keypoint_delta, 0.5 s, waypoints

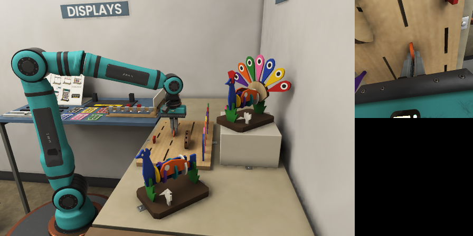R -31 462 1075, 0 100 0, -99 0 17, 5. Camera 1351, -1 35 94, 100 4 0

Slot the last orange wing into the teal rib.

R499440486495500500504500499
